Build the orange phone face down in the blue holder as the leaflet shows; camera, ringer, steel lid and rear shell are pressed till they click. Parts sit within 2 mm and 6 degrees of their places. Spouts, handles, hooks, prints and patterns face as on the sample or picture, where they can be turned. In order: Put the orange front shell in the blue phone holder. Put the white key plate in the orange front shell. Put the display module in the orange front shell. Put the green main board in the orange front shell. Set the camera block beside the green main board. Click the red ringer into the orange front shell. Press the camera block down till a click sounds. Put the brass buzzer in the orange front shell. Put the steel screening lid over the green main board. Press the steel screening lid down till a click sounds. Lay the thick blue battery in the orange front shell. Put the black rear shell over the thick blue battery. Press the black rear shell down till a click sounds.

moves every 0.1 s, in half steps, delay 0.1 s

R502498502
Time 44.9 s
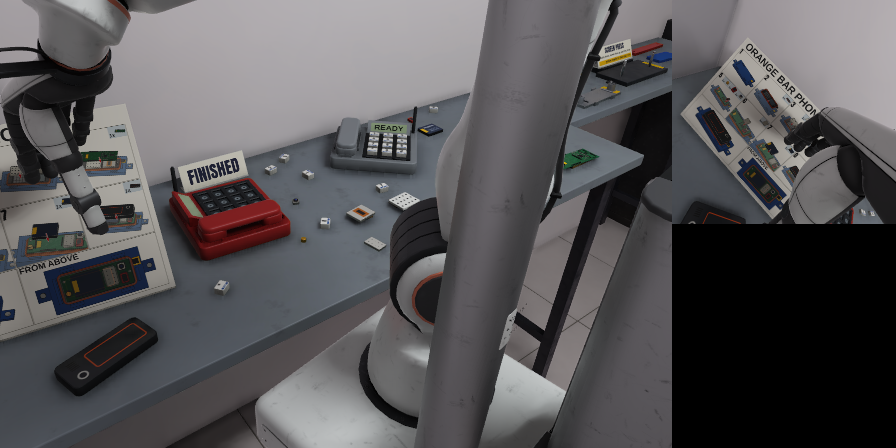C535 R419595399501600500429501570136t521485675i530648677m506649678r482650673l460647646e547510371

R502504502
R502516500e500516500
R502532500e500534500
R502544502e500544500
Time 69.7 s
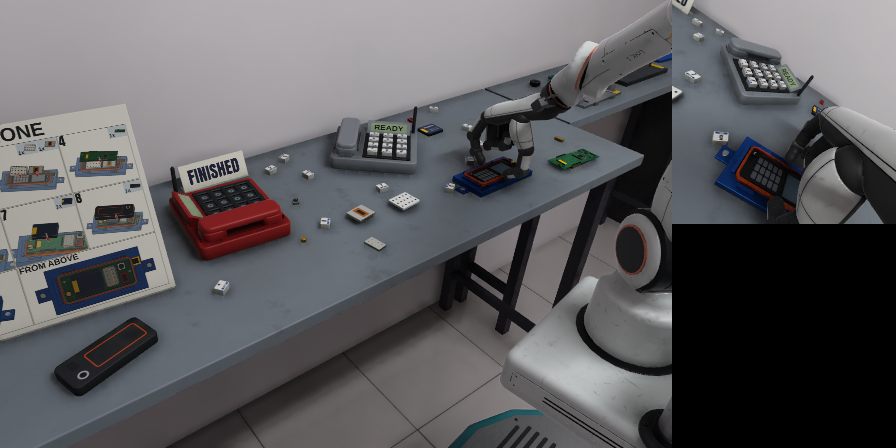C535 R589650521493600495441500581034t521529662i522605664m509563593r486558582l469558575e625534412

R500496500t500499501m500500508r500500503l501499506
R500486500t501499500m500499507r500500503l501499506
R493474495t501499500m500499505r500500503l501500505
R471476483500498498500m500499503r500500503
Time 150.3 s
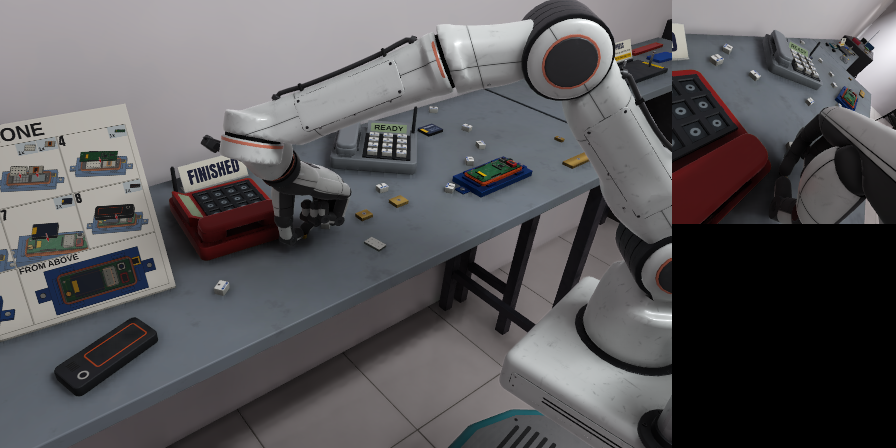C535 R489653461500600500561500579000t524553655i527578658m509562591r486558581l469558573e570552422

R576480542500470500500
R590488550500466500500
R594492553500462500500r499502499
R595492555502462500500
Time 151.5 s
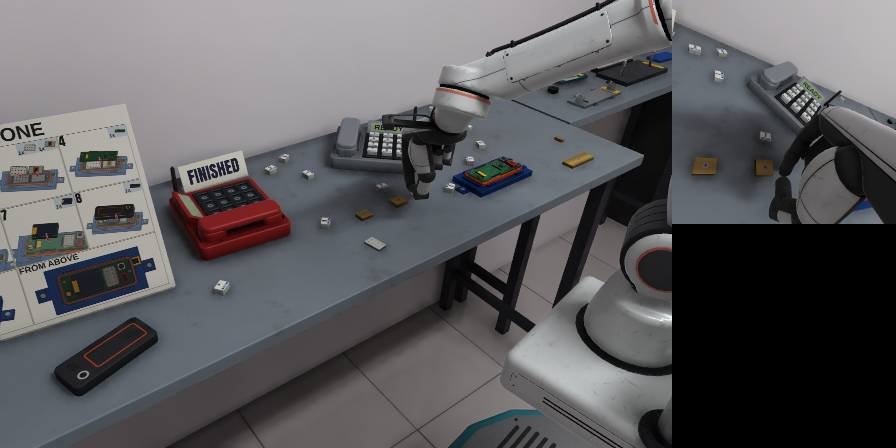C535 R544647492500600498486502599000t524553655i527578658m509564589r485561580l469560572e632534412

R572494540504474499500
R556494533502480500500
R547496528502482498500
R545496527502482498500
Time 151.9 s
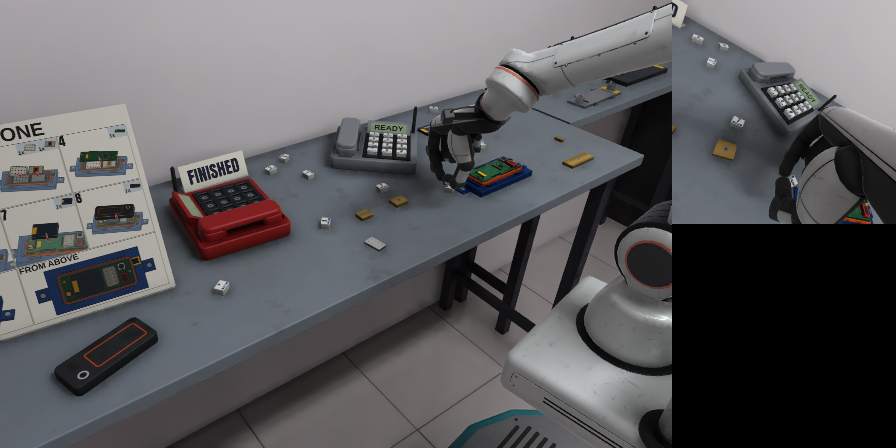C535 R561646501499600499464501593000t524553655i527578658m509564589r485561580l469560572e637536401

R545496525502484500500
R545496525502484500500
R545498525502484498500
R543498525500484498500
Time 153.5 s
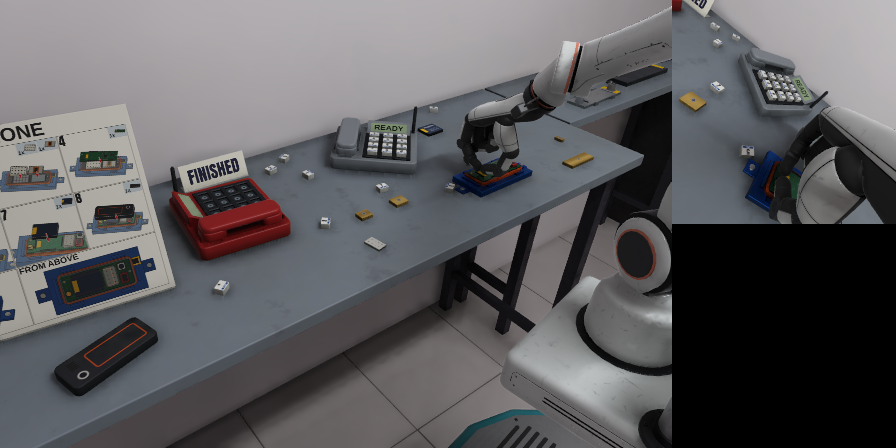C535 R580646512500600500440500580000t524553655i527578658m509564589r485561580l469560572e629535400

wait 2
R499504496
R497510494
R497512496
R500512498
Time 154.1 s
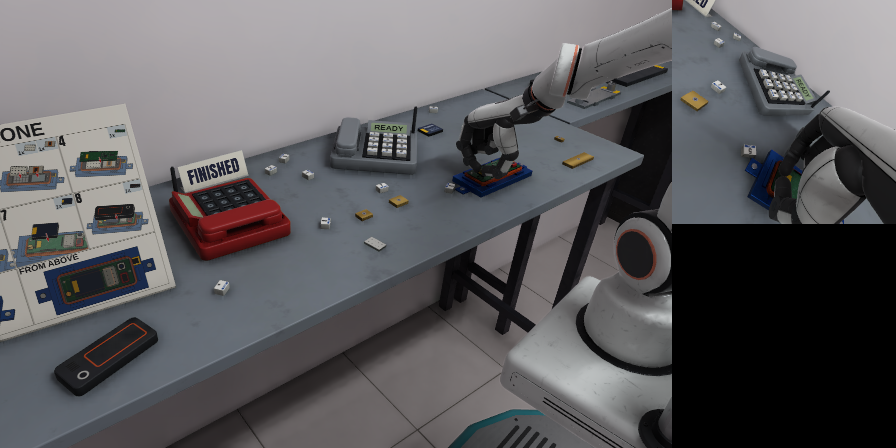C535 R579648512500600500440500580000t524553655i527578658m509564589r485561580l469560572e629535401

R500510498
R500508500t502507496i501493496
Rt501503499i500497499
Rt500499500i500501500
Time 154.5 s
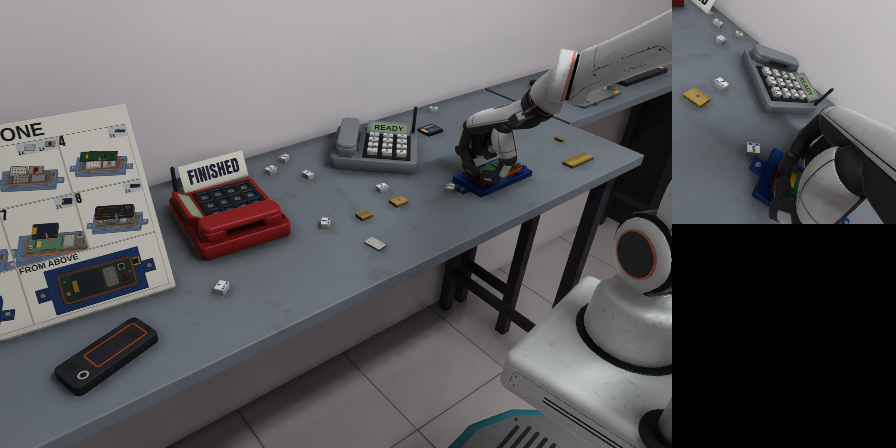C535 R579650512500600500440500580000t524553655i527578658m509564589r485561580l469560572e629535402

hold
Rt500497500i500502500
Rt500496500i499505500m500499503r500499502l500499502
Rt500496500i499506499m500499508r500500505l500500504
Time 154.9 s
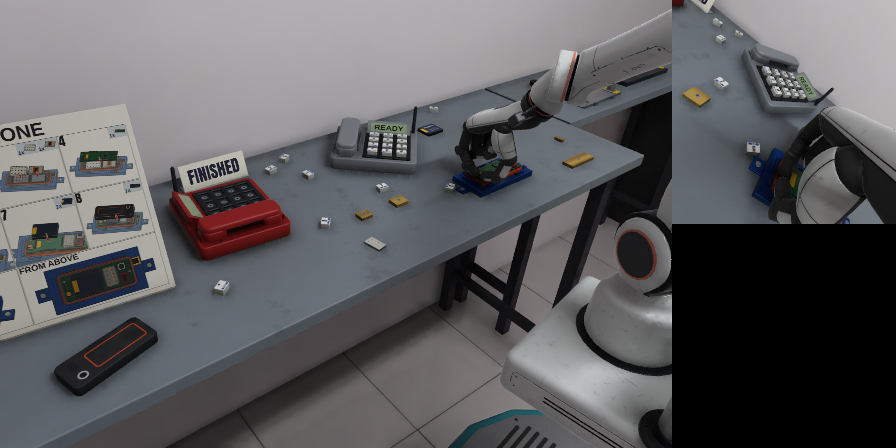C535 R579650512500600500440500580000t524552655i527579658m509564589r485561580l469560572e629535402

Rt500498500m500499508r500499506l501499505
Rm500500509r501495506l502497508
Rm500500503r501496506l502497505
Rm499500503r500499507l501498504
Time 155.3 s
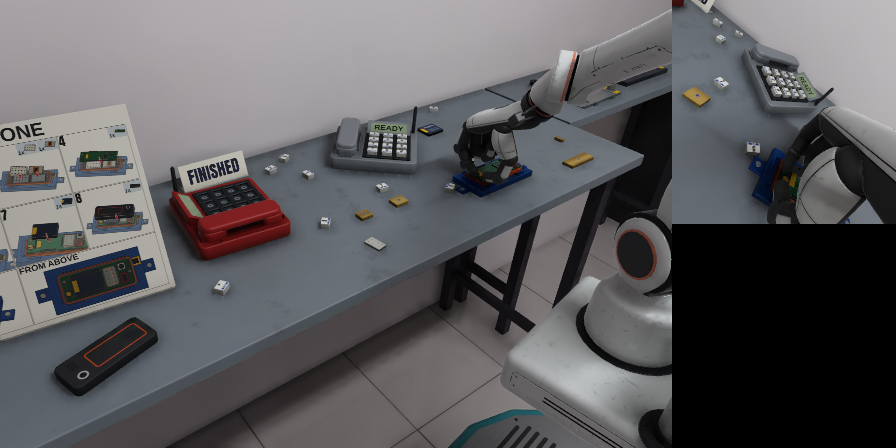C535 R579650512500600500440500580005t524548655i526585657m509563600r486557588l469557580e629535402

R500494500t500501500m499500503l500500503
R502486500r500500503
R509476505m500500503r500500501l500500502
R516470509
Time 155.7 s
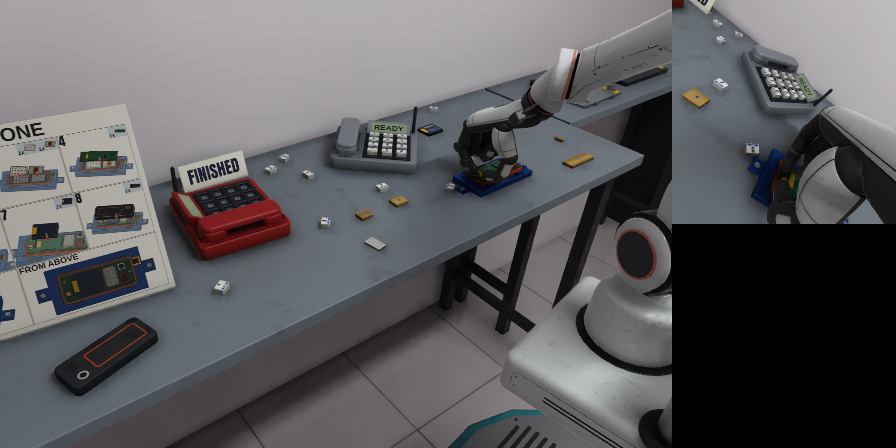C535 R580648512500600500440500580004t524549655i526585657m508563603r486557593l469556584e629535400

R512478508m500499502
R505492505m500499502l501500500
hold
hold
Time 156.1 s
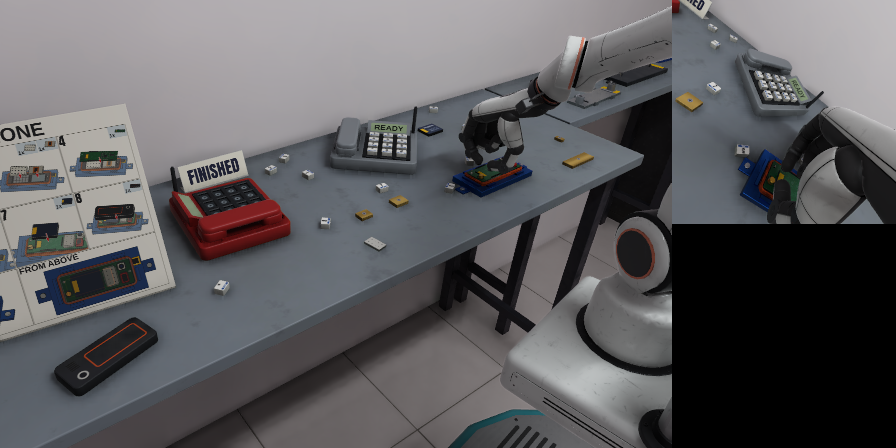C535 R582644513500600500440500580003t524549655i526585657m509562605r486557594l470556585e629535400

R495508495t500499500
R490518491
R492520491
R495516495
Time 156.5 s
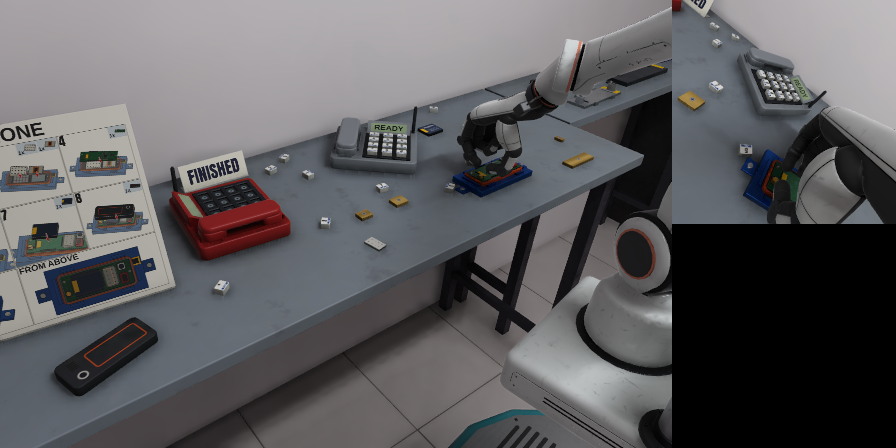C535 R580647512500600500440500580004t524548655i526585657m509561605r486557594l470556585e629535400

R497514496
R500510498
R500504500
hold
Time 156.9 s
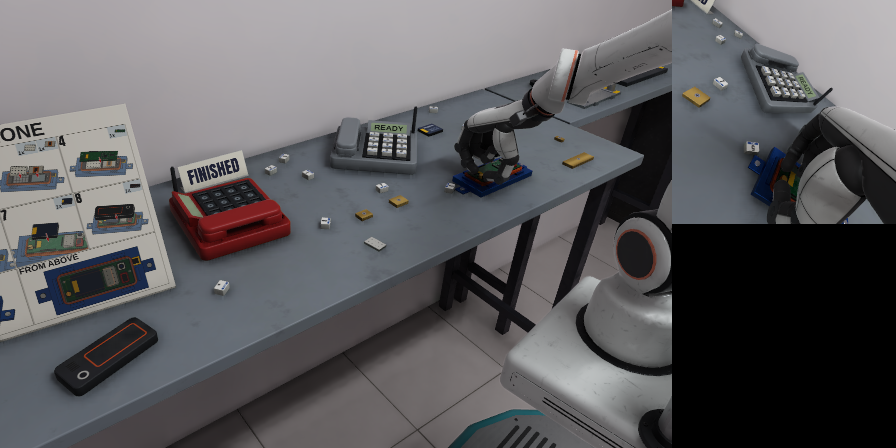C535 R580650512500600500440500580004t524548655i526585657m509561605r486557594l470556585e629535401

R500500500
Rt500503500i500497500
Rt500505500i500495500
Rt500505500i500495500
Rt500504500i500495500
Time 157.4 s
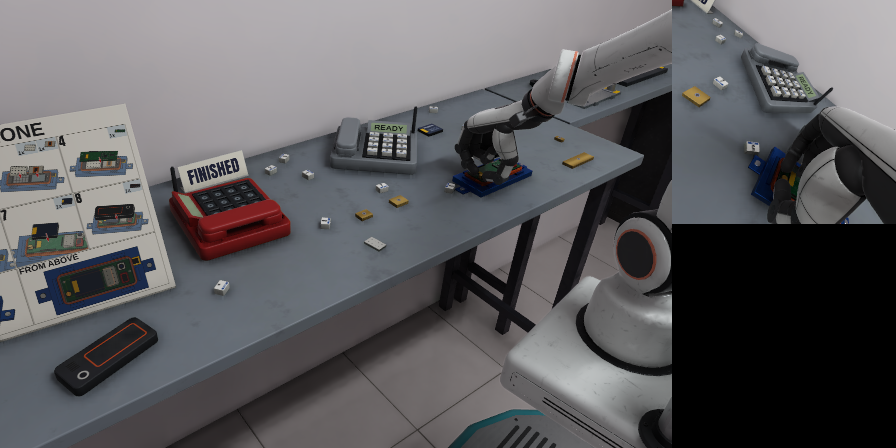C535 R580650512500600500440500580000t524552655i526582657m509561605r486557594l470556585e629535401

Rt500503500i500495500
Rt500503500i501494500
Rt500499499i500498499
Rt501503498i501496497m500501498r500500498l500500499
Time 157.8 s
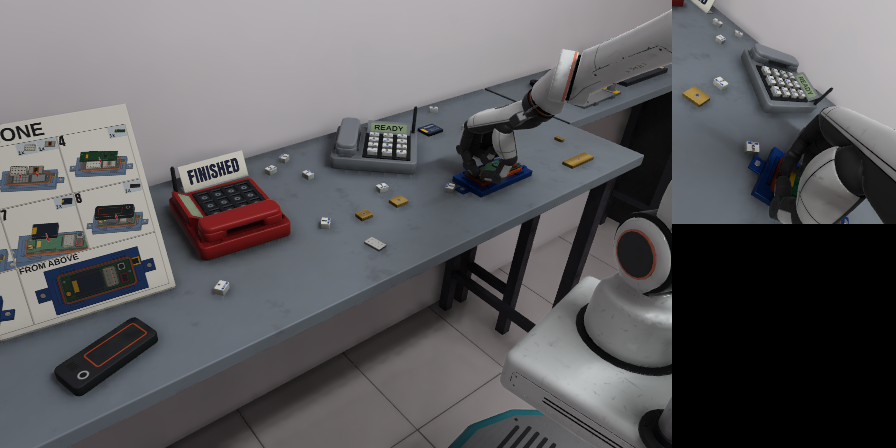C535 R580650512500600500440500580000t524554655i526579658m509561605r486557594l470556585e629535401

Rt501507496i501493495m500500495r500500496l500500496
Rt502509495i502492495r500500496l501500496
Rm500500495r500500496l501501496
Rt501510495i501491495m500500495r500500496l501501496
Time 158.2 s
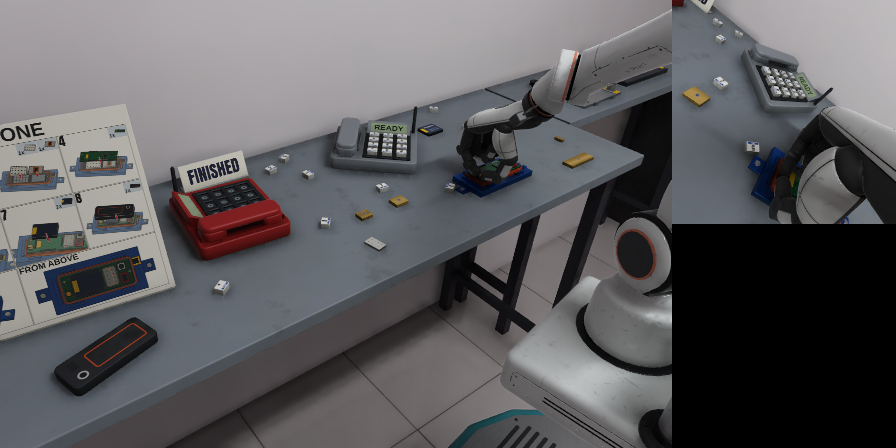C535 R580650512500600500440500580000t525553655i527578657m509561601r486557590l470556581e629535401

Rm500500496r500501496
Rm500500496r500501496l500501497
Rm500500496r500501496l500501497
R500498500
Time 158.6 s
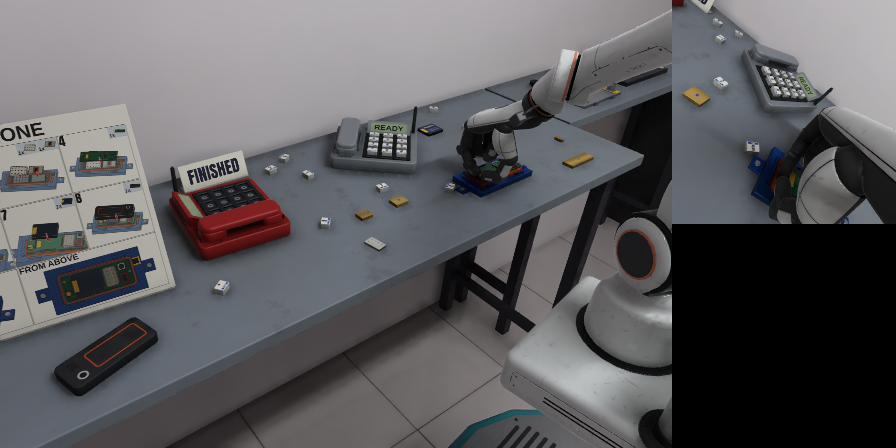C535 R580650512500600500440500580000t524553655i526578657m509562595r486557585l470558576e629535401

R500492500m500501496r499501497l500501497
R502486500
R502488500m500501497r499502498l500501498
hold
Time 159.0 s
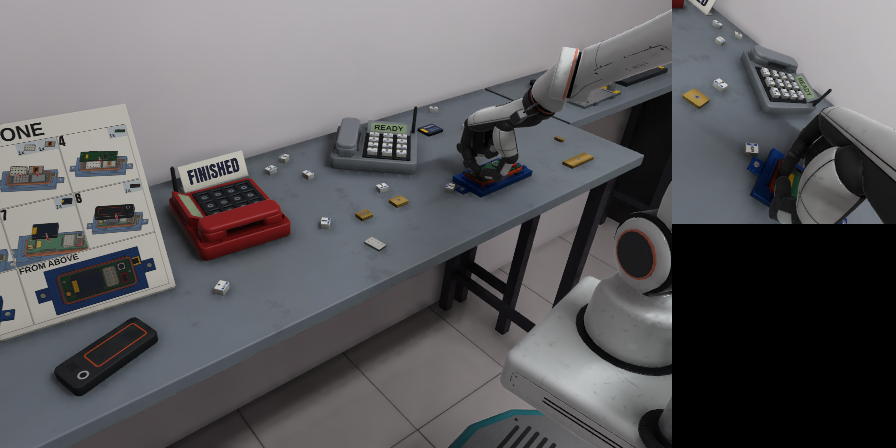C535 R580648512500600500440500580000t524553655i526578657m509563590r486558581l469559573e629535400

hold
Rm500501500r500502499
R500500500
R498506502
R498510502
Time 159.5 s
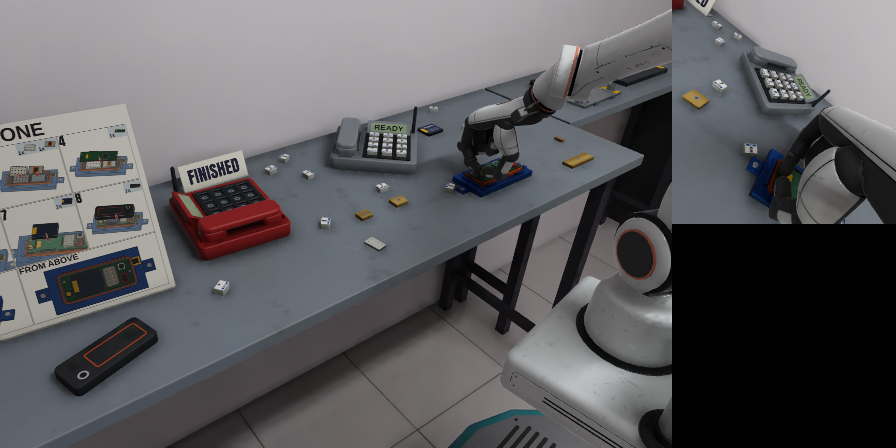C535 R580648512500600500440500580000t524553655i526578657m509564589r486561580l469559572e629535401

R498510502
R500508502t501508497i501493497
Rt500503499i500498499
Rt500499500i500501500
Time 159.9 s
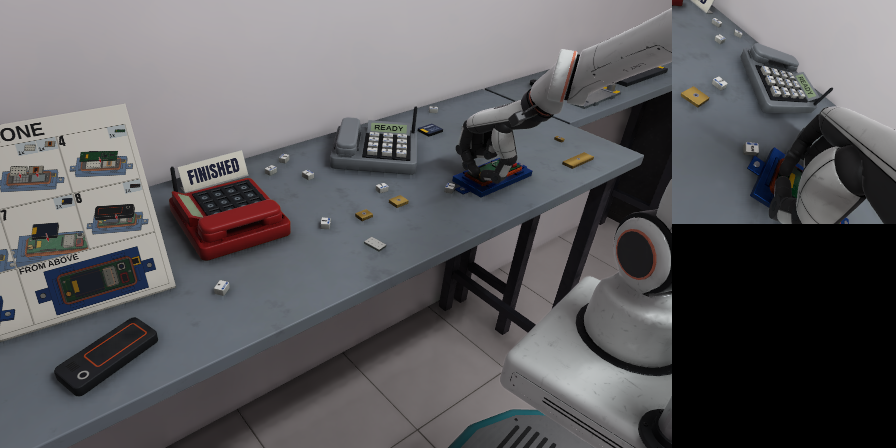C535 R580650512500600500440500580000t524554655i526578657m509564589r486561580l469559572e629535402

Rt500498500
Rt500497500i500502500
Rt500495500i499506500m500499504r500499502l500499502
Rt500497500m500498509r500500505l500499505
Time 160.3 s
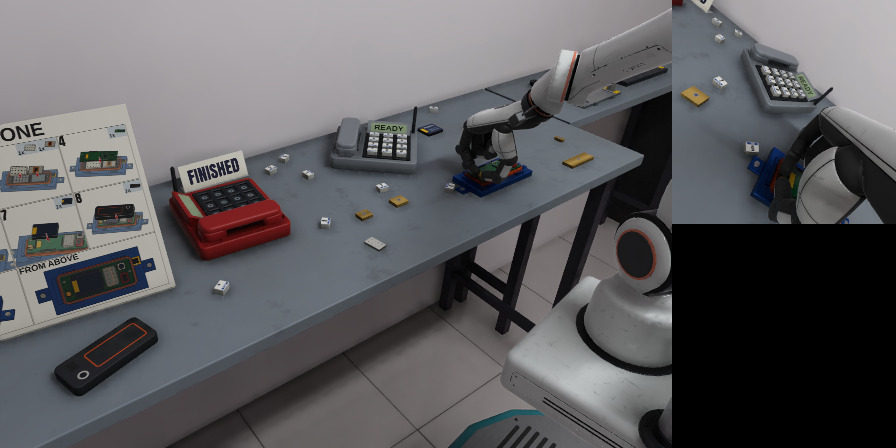C535 R580650512500600500440500580000t524551655i526580657m509564589r486561580l469559572e629535402

Rm500497511r500498505l500498504
Rm500499508r500496506l501498507
Rm500500503r500497505
R500498500m500501502r500498504l501498504
